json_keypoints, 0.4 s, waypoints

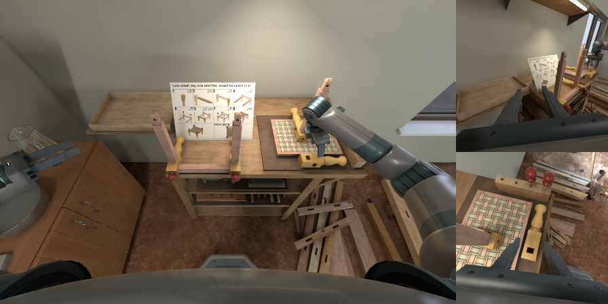R 616 -401 138, 6 -40 -91, -99 -11 -1, 64. L 518 560 273, 75 -61 -24, -59 -79 16, 54. Base. Head 0 54. Camera 128 2 794, 58 0 -81, 0 -100 0
{"right": {"points": [609.8, -352.6, 248.1, 657.9, -396.3, 139.0, 574.9, -405.2, 137.8]}, "left": {"points": [427.1, 633.5, 301.8, 495.8, 531.1, 278.7, 539.3, 589.2, 267.3]}, "base": [0.0, 0.0, 0.000], "head": [0.001, 0.949]}

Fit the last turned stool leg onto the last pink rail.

{"right": {"points": [614.5, -369.8, 165.1, 655.7, -430.8, 61.5, 572.2, -430.3, 61.7]}, "left": {"points": [427.0, 633.6, 301.8, 495.7, 531.1, 278.8, 539.3, 589.3, 267.4]}, "base": [0.1, 0.0, 0.000]}
